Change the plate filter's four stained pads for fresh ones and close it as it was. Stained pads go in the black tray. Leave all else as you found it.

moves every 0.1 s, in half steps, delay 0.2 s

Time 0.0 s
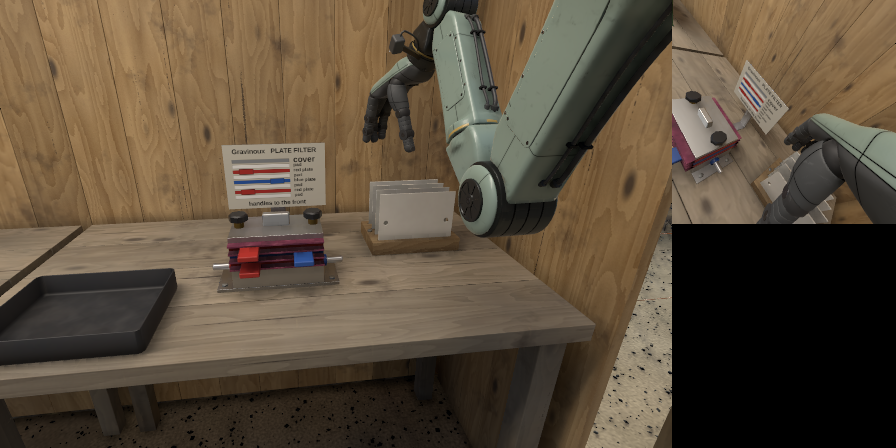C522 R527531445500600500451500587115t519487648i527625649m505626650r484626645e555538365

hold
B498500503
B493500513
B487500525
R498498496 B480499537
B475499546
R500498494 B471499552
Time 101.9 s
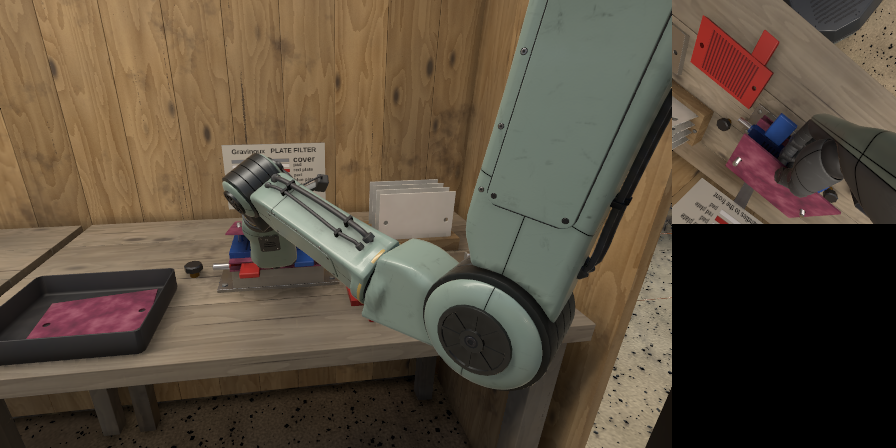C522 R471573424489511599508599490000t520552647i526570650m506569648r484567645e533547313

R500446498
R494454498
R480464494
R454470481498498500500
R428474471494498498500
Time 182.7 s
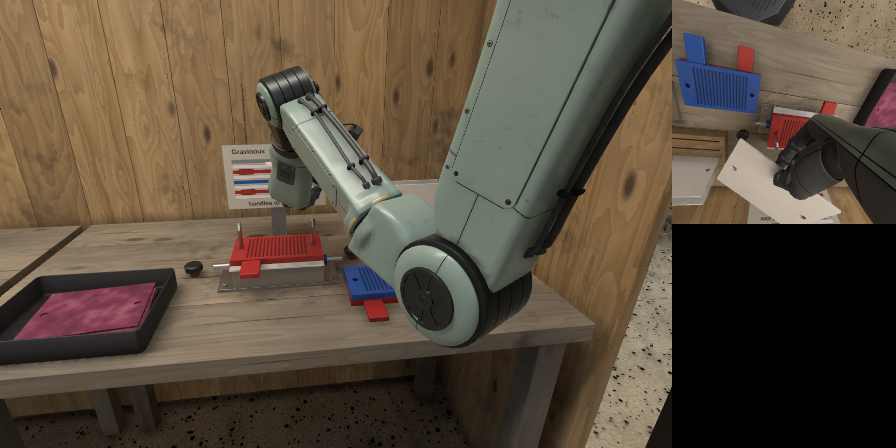C522 R485553430516524596473594481000t519547648i527564650m505564649r484564644e528546321

R450540471506464470500
R456544478504474478500
R472540486502486488500
R488530494502494496500
hold
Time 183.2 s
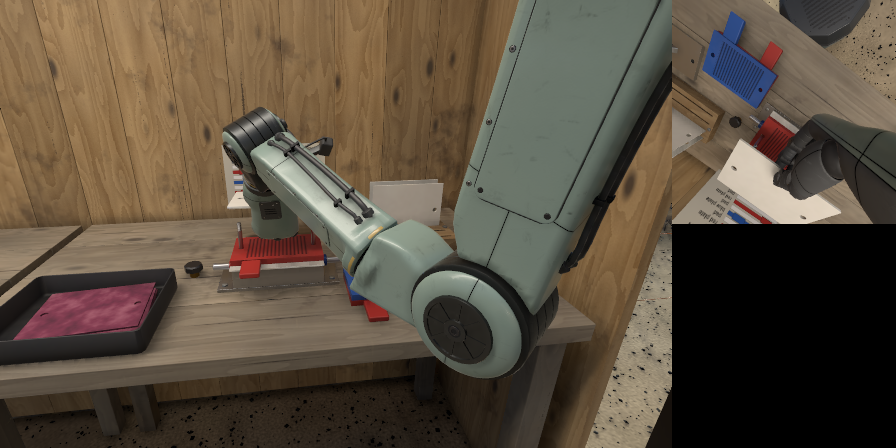C522 R471562423489517598508598483000t519547648i527564650m505564649r484564644e531547315

R500504500
R500500500
Rr500499500
R500504500498502500500
R502516500494506502500
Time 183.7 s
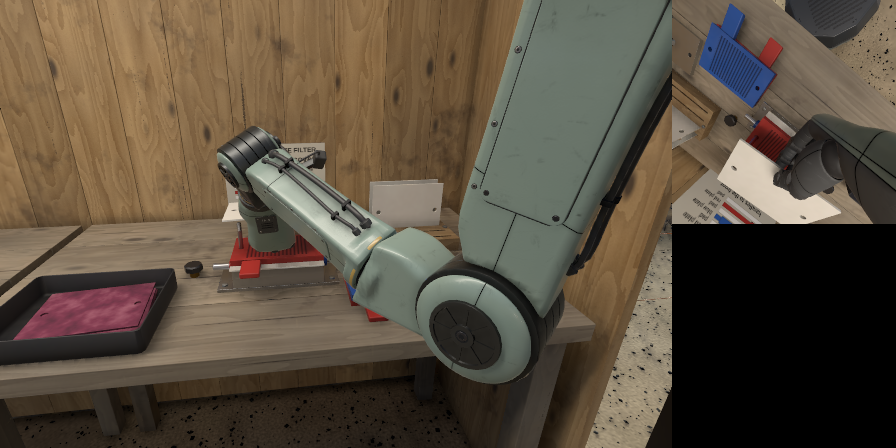C522 R470565423488517598509598484000t519547648i527564650m505564649r484564644e531547315

R502526500494508502500
R500526500496506502500
R500520498496504502500
R500518498
R500516500
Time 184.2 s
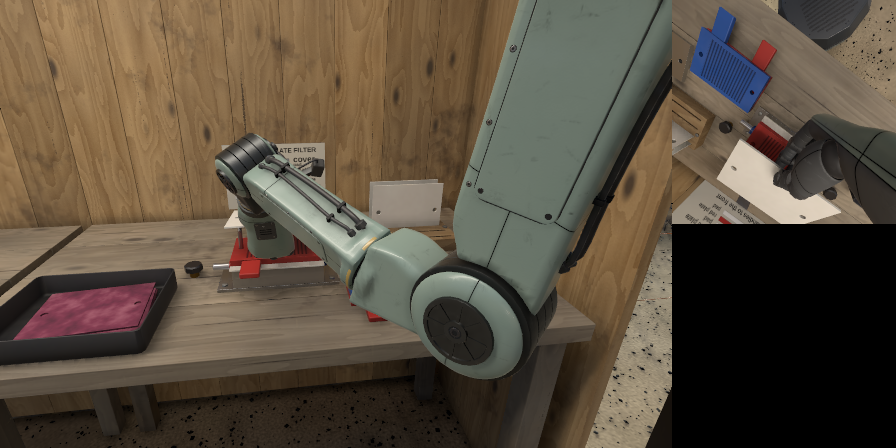C522 R471571423492521598506598480000t519547648i527564650m505564649r484565644e530546316

R500514500
R500510500
R500506500
hold
hold
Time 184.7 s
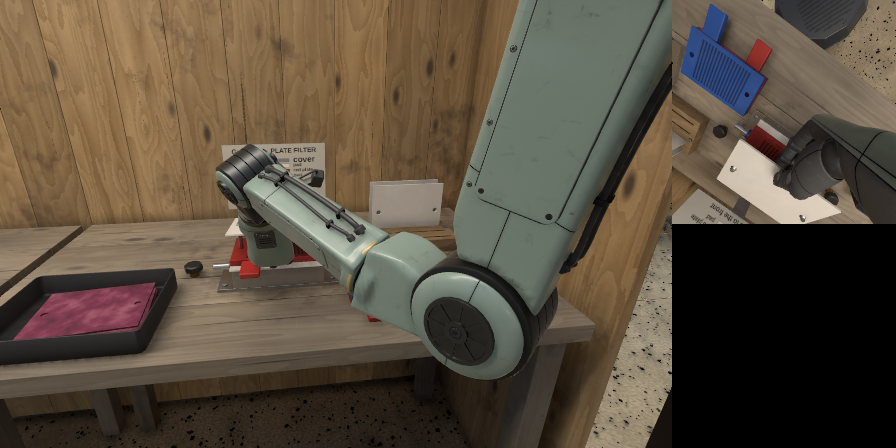C522 R471575423493522597506598479000t519547648i527564650m505564649r484565644e530547316

R502514500492500500500
R502530502486500500500t505527489i499483493m501493497
R500526504484500498500t502509497i500494498m500498499r500499500
R500518504484498498500t500499500i499500500m500501500r500501500
R500508502490500500500i499501500
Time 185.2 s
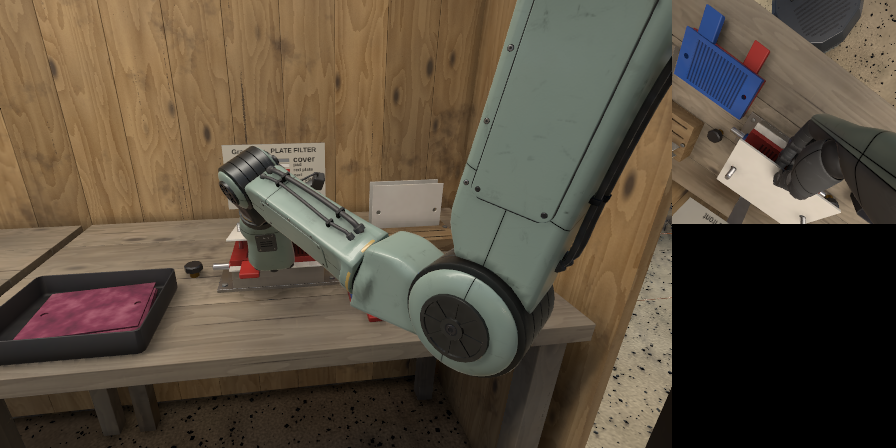C522 R471579423493528596506596472000t519547648i528564650m505564649r484565644e529546318

Rm500501500r500502500
Rt500500499i500501500m500501500r500502500
R500502498500498500500t500498500i500503500m500503500r500503500
R502506492498496504500t500494500i501509500m500508500r500507500
R504510486496494508500i500507499m500507500r500506501
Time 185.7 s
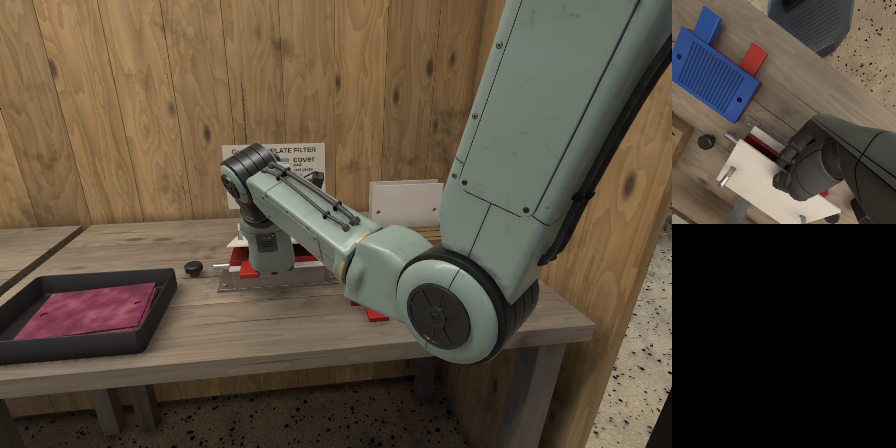C522 R471581423493534594507594466003t519545648i527567651m505566649r484567644e528546319

R502512488486496506500i500504499m500504500
R500514492478498500500t500499500
R500518498478500498500i500499500m501499500
R500518498482500498500
R500512490486500498500
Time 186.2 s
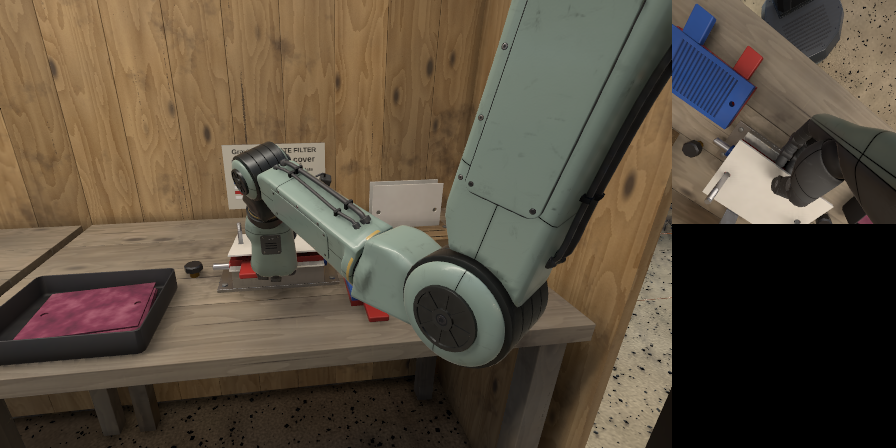C522 R471585420489545589506589456015t519539649i527573650m505573649r484573645e528546321

R502504486490500498500
R502500490
hold
hold
hold
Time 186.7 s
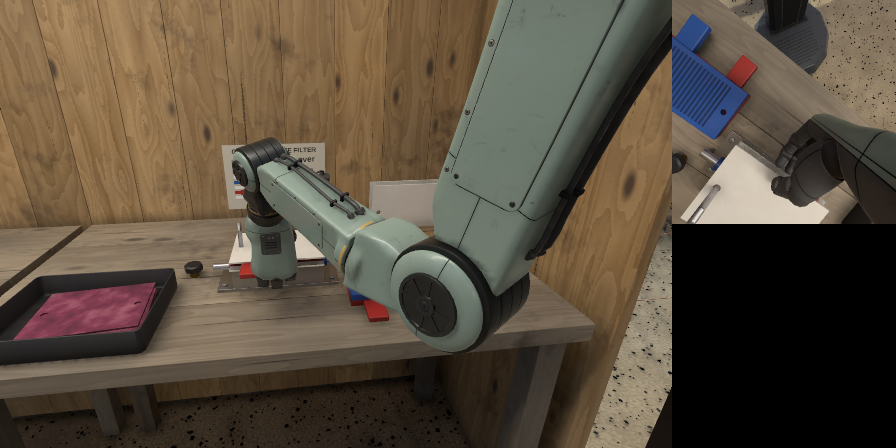C522 R472587418490553584507585447014t519539649i527573650m505573649r484573645e527545322

R502492482
R504484460t500498500i500502500m500503500r500502500
R509478446500506504500t500495500i500506500m500506500r500506500
R513476442500514508500t500491500i500509500m500509500r500509500
R519476446500528512500t500489500i500511500m500510500r500511500
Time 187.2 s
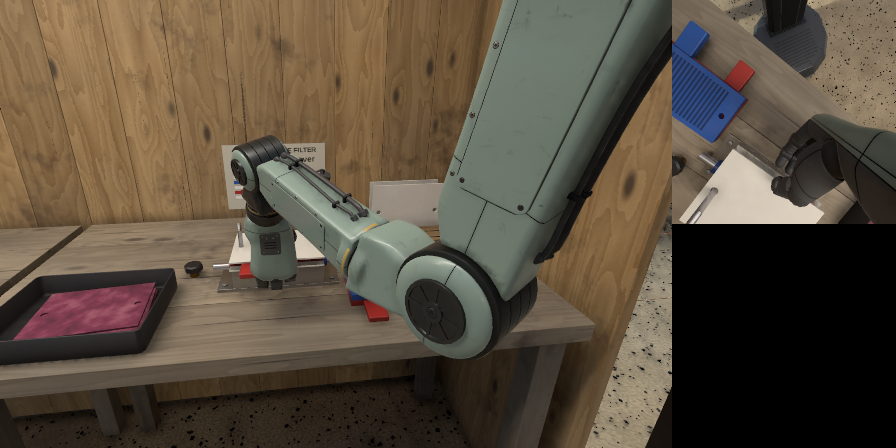C522 R472585412490553584506585447016t519538649i527574650m505574649r484574645e530546318

R524480456500542518500t500489500i500511500m500511500r500511500
R528484466500550522500t500489500i500511500m500511500r500511500
R532488476498554524500t500489500i500511500m500511500r500511500
R534490484498556526500t501488500i500511500m500511500r500511500
R538492492500558526500t501488500i500511500m500511500r500511500
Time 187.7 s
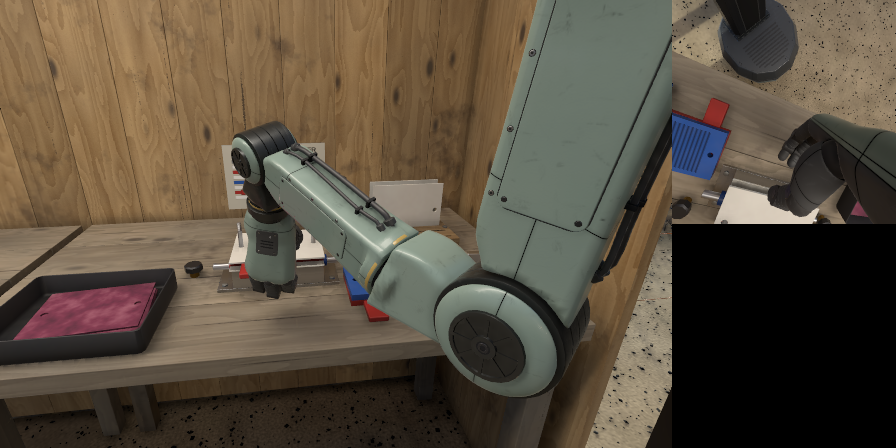C522 R480579400511553584474583451048t519523649i527590650m505590649r484591645e536547311

R540496500500558526500t500488500i500511500m500511500r500511500
R540498504500556528500t500489500i500511500m500511500r500511500
R542500508500556528500t500489500i500511500m500511500r500511500
R542502512498556526500t500489500i500511500m500511500r500511500
R540504518498556526500t500489500i500509500m500511500r500511500
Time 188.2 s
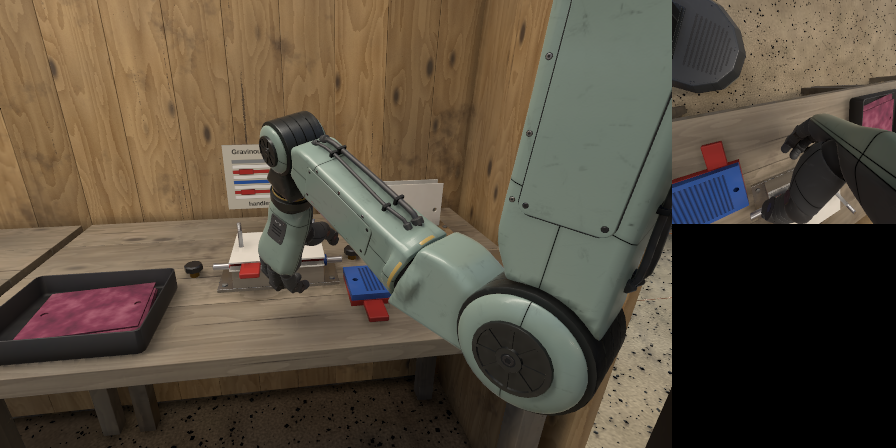C522 R492578398539561569432570476084t519505649i527608650m505608649r484609646e540548307

R540504522500556528500t500489499i500509500m500511500r500510500
R540506522500554528500t500490497i500510498m500511499r500511499
R542506522500554528500t500490496i500510496m500511497r500510497
R542508524500554528500m500507498
R540510528502554528500
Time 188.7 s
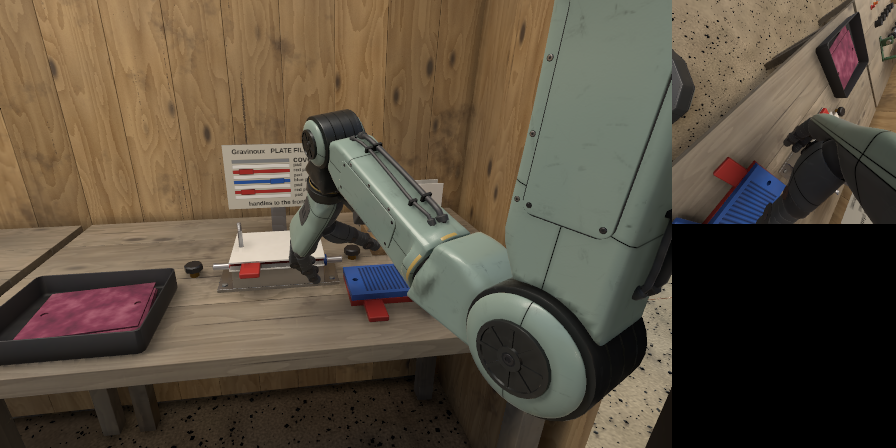C522 R504580403551575542414548518115t519488647i527624649m505625649r484626645e540548307

R538512528502554530500
R538512528500554530500i500501500
R540512528500554530500
R540512530502554530500
R538514530502552530500
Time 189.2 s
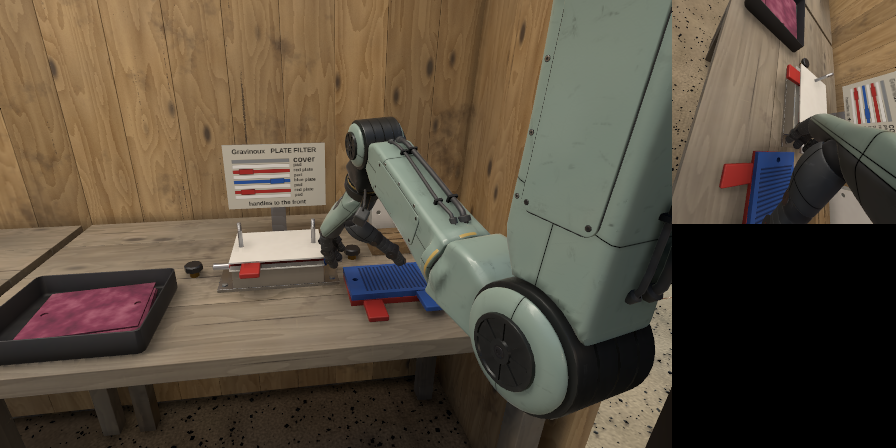C522 R514584410542589516425524562115t519482645i527630646m505631647r484631643e540548307

R538514530502552530500
R538516530502554530500
R538518532504552530500
R538522534504546528500
R538524536504540526500
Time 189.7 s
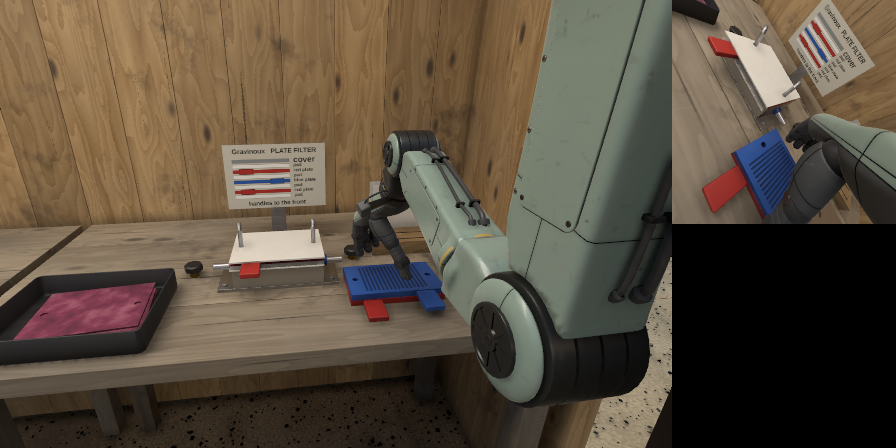C522 R524589417517599500462506592115t519482645i527631646m505631647r484631643e541548308

R532524532504526516500
R522524522502512508500
R512514512
R502504504500502500500
hold
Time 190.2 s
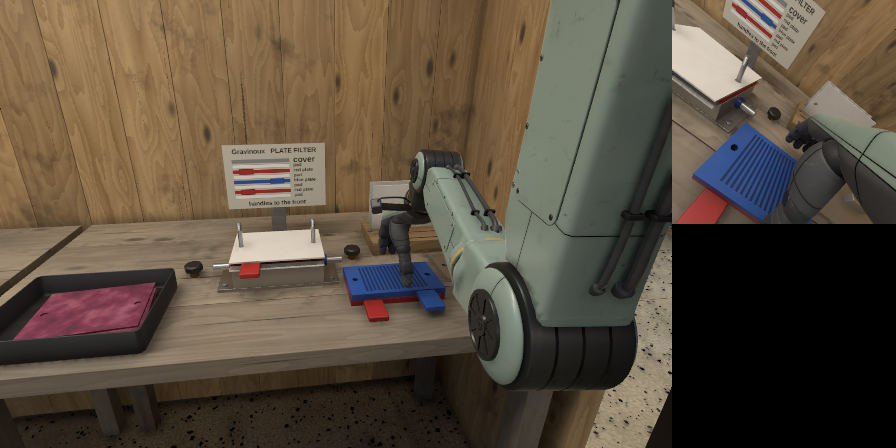C522 R532595426499600500487500599115t519482645i527631646m505631647r484631643e541547311

hold
R500512500502500498500
R498524502
R498528500502500500500
R498524500
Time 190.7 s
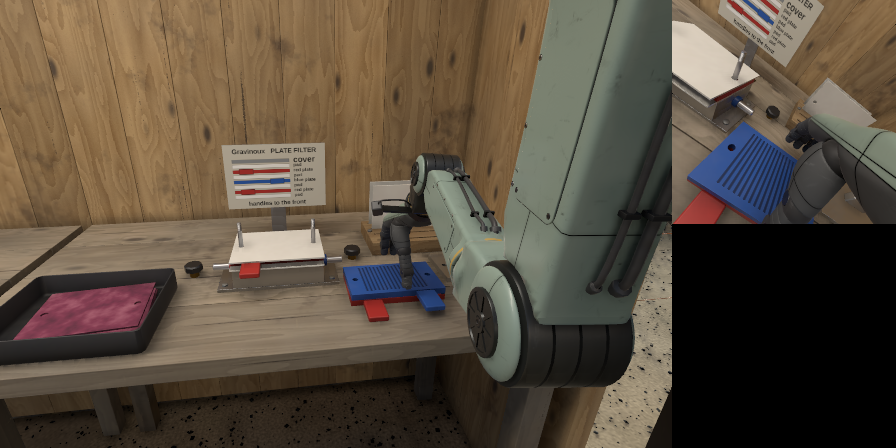C522 R532597426500600500488500599115t519482645i527630646m505631647r484631643e541547311

R500520500
R500514500
R500508500
R500502500
hold
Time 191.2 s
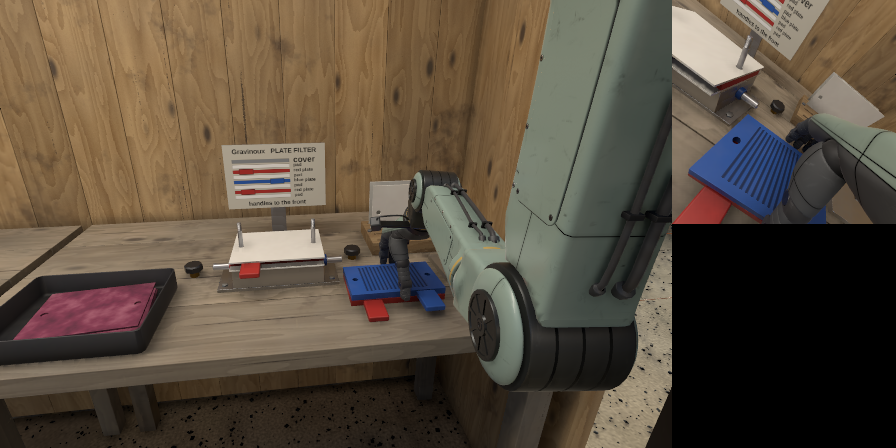C522 R531603426500600501488499599115t519482645i527630646m505631647r484631643e541547310

Rt500502501i500498501m500498501r500498501
Rt500505503i500495503m500494503r500495503
Rt500508503i500492503m500491502r500492502
Rt500510503i500490503m500489501r500490501
Rt500506501i500494501m500496500r500489500
Rt500515504i500496502m500498501r500498501
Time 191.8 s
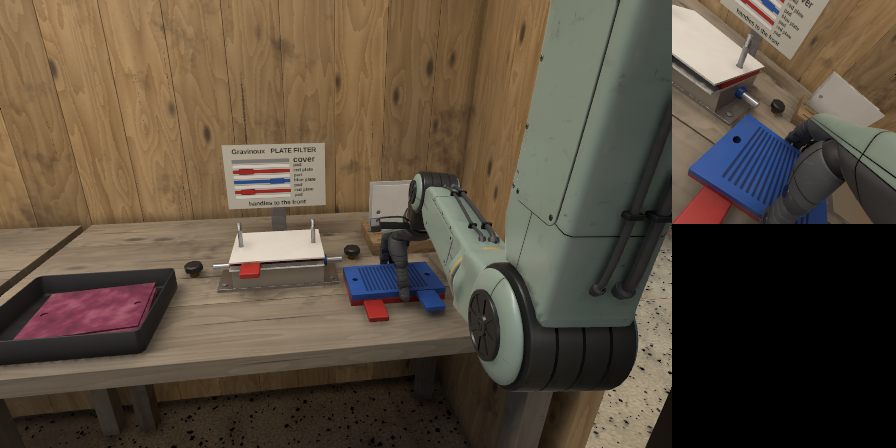C522 R531603426500600501488499599115t519486647i527624649m505623649r484623645e541547310

Rt500531506i500490503m500495501r500499501
Rt500543505i499481504m500490501r500497501
Rt500540504m500488501r501493501
R500502500500500500500t500541505i499478505m500488501
hold
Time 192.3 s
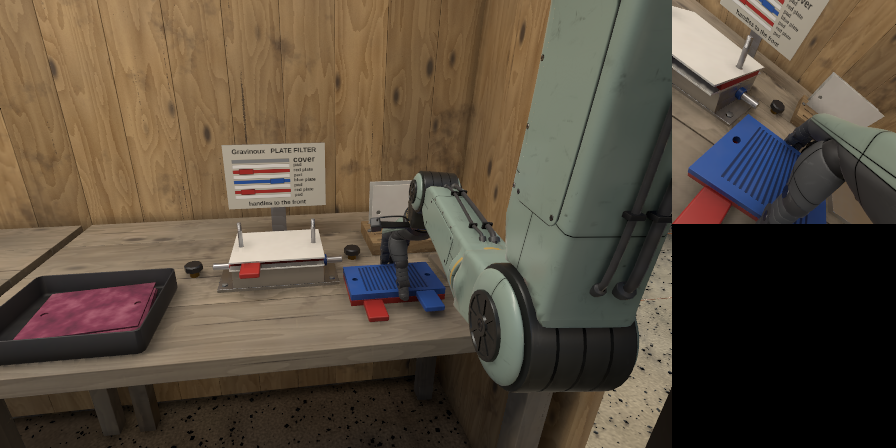C522 R531602426500600502488498599115t520488648i527624649m505622650r483622645e541547310

Ri500480504
hold
hold
R500492498
R500480498t499542505m501491500
R500458502t499543505
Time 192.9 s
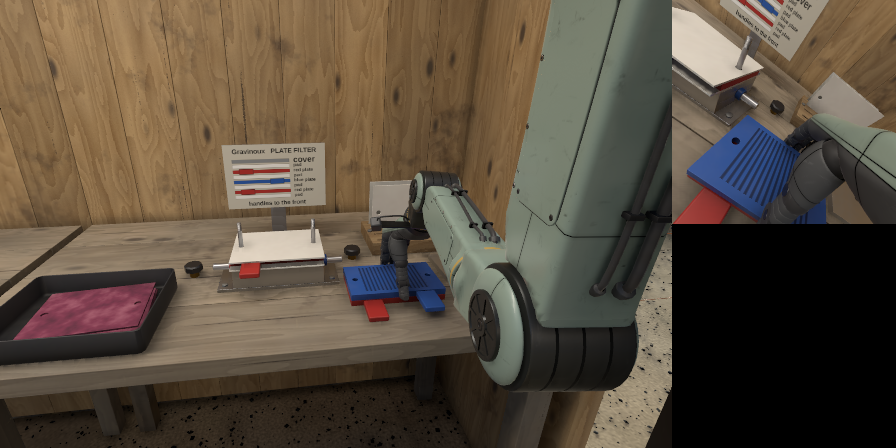C522 R531602426499600501488499599115t520486647i527623650m505621651r484621645e541547310

R498436502
R490408504
R478392508
R456390514
R436400519
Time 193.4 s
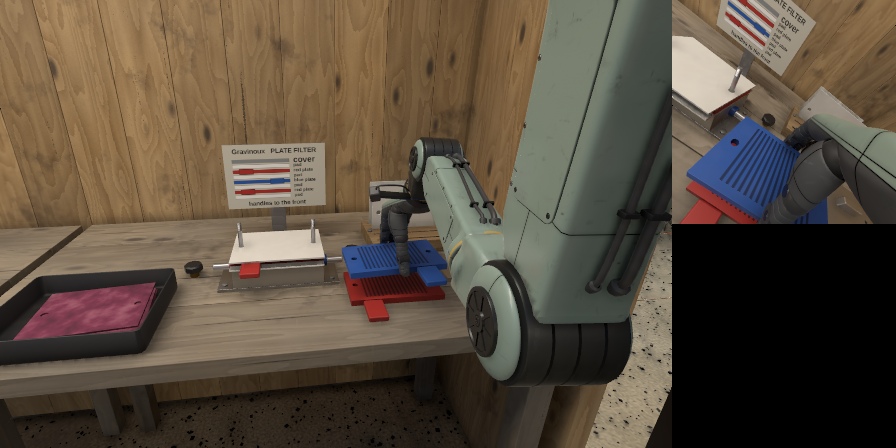C522 R529582427500600502488498599115t519487647i528622650m505621650r484622645e540547313

R414420525
R398440529498498500500
R386462529
R382478529
R380492527
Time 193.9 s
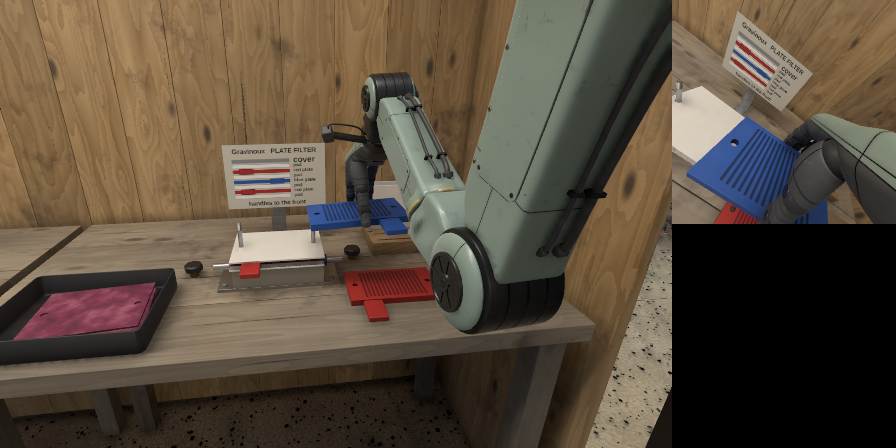C522 R505563434500600501487499599115t519487647i528622650m505621650r484622645e534545330

R382502525500500502500
R390512521
R402516519
R428516513500500502500t501543505i499483504r500494501
R456512508
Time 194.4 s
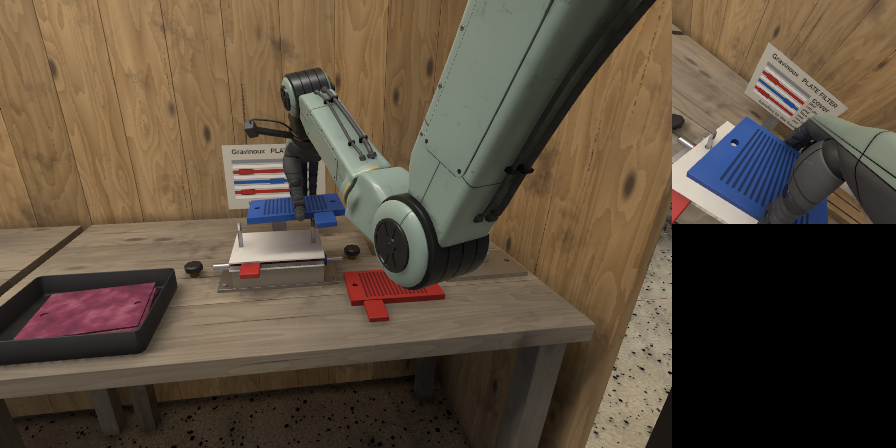C522 R473565440500600500488500599115t519487647i528622650m505621650r484622645e521539341

R482506502
hold
hold
hold
hold
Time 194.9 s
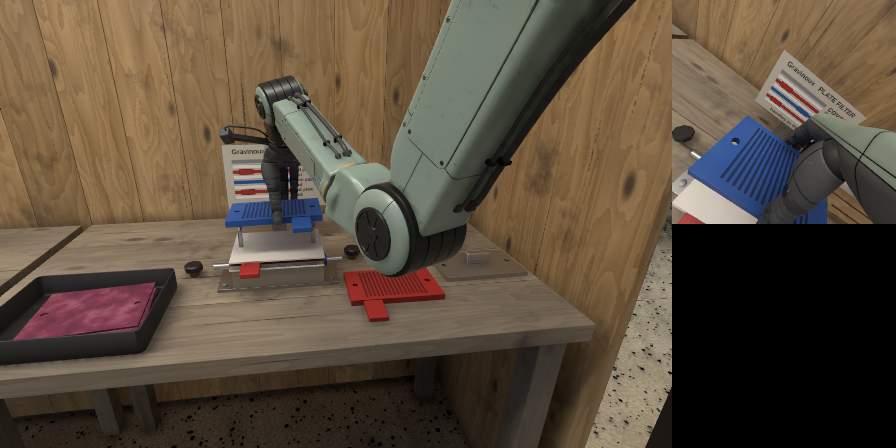C522 R467567441500600500488500599115t520488648i527624650m505622650r484622645e518538342

hold
R500506500500500502500
R502514498500498506500
R502516498
R502514500502500502500
R500512500t499542504m500489500
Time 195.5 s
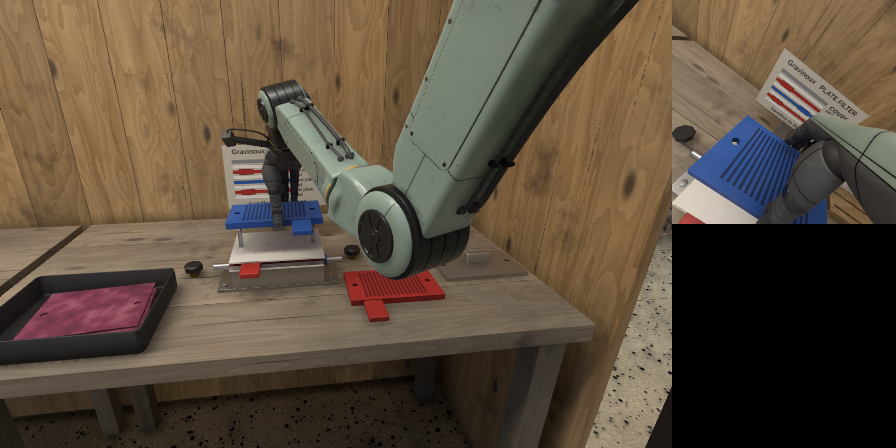C522 R467569441497600500487500599115t520488648i527624650m505622650r484622645e520539341

R500512498
hold
hold
hold
hold
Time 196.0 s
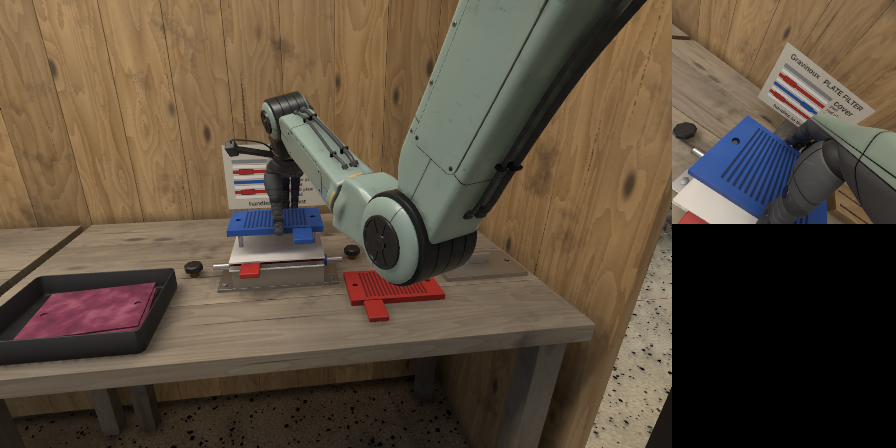C522 R467573441497600501487499599115t520488648i527624650m505622650r484622645e520540340

R500508500
R500520498
R500534498
R500540500t498541504r500493502
R500536500
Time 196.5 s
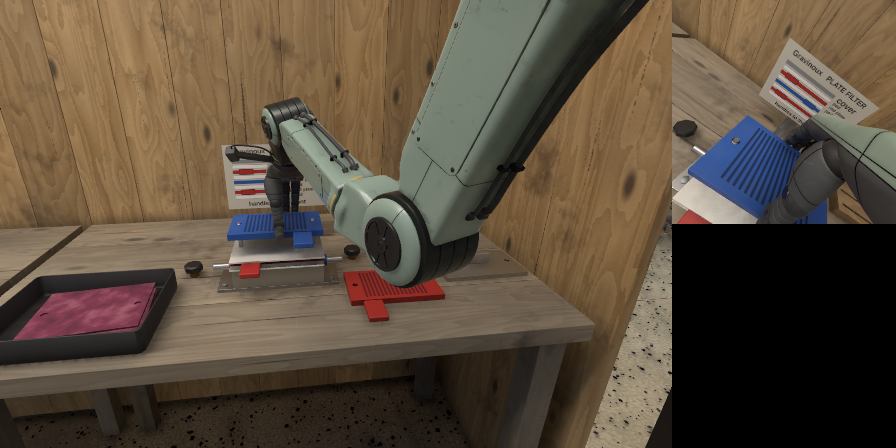C522 R467577441497600501487499599115t520488648i527624650m505622650r484622645e521540339

R502528498
R502520498
R500514498t498531505i500486504m501492501r500495501
R500506500t499510502i500496501m500497500r500498500
R500502500t501500500i500501500m500501500r500501500
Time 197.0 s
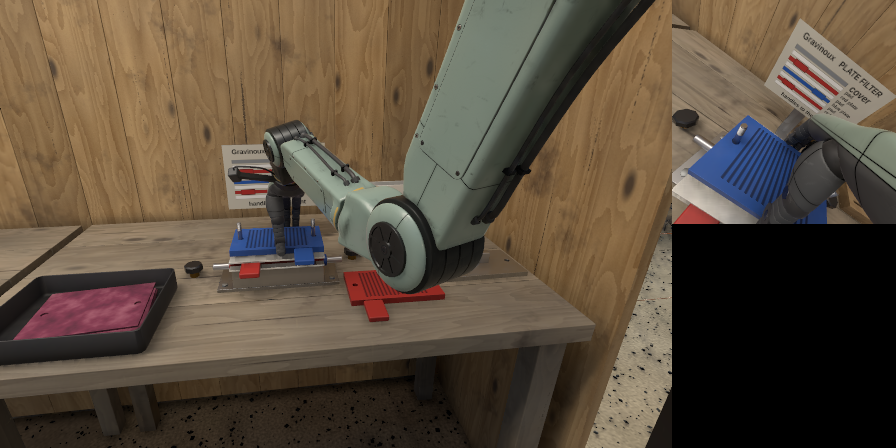C522 R467585441497600501487499599115t519488648i527624650m505622650r483622646e522541338

Rt501500500
Rt500501500i500502499m500502500r500502500
Rt500500499i500502499m500502500
Rt499498498i500504498m500504499r500503500
Rt499493496i500511495m500510496r500508497
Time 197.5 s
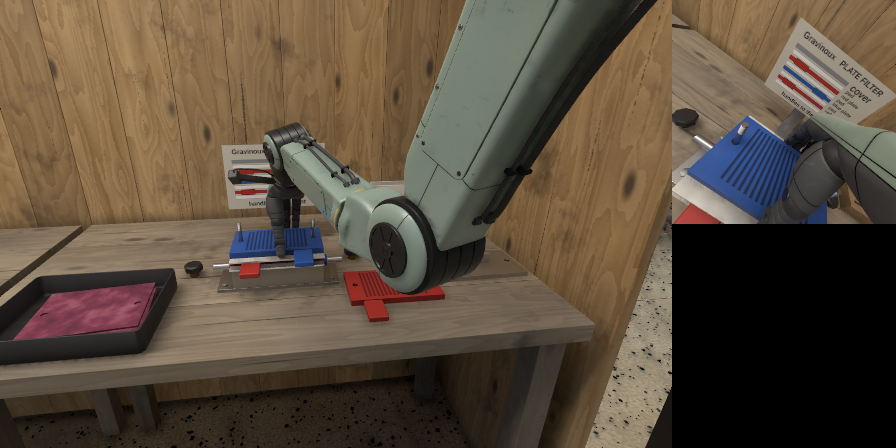C522 R467585441497600501487498599115t520485647i527624649m505624650r483624645e522541338

Rt500493496i500508495r500508496
Rt500497498i501510493m500505497
Rt501501500i500503497
R500496500t500502501i500501499m500499500
R500480500i500499502
